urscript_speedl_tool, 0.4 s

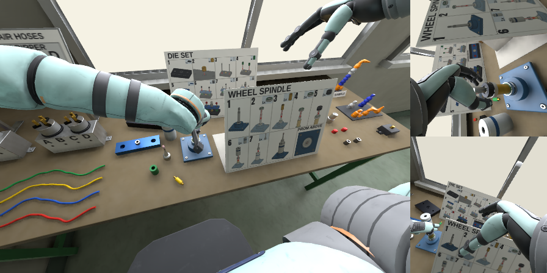R 195 107 312, -47 88 -3, -7 0 100, 81, tips 13 -10 103, 18 89 104, 3 90 105. L -16 354 322, -31 91 29, -69 0 -73, 43, tips 13 -12 104, 20 -67 105, 6 -67 105. Base. Head -19 44. Camera 492, 4 79 62, 100 -5 0

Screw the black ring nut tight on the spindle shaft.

speedl(in_tool([0.000, 0.000, 0.000, 0.00, 0.00, 0.00]), a=5) # right
rq_move(0) # right
set_thumb([0.000, 0.000, 0.000]) # right
set_index([0.000, 0.000, 0.000]) # right
set_middle([0.000, 0.000, 0.000]) # right
speedl(in_tool([0.012, -0.003, 0.028, -0.12, -0.01, -0.24]), a=5) # left
rq_move(118) # left
set_thumb([0.000, 0.000, 0.000]) # left
set_index([0.000, 0.000, 0.000]) # left
set_middle([0.000, 0.000, 0.000]) # left
set_base([0.000, 0.000, 0.000])
set_head([0.00, 0.00])
